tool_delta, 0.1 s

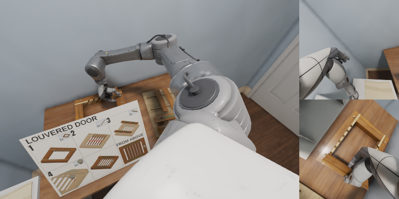R -193 605 518, 63 74 23, -70 67 -25, 16, tips 15 29 134, 16 74 136, 7 49 68, -11 47 60. L -605 114 -13, 0 100 0, 81 0 -59, 104, tips 9 10 133, 25 -112 135, 6 -113 135, -11 -113 131. Base. Head -54 50. Camera 692, 0 77 64, 100 0 0

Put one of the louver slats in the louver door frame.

R501513507502499499485t500511497i502489497m500500500r500499500 L500502499500500500500 B500500500 E501500
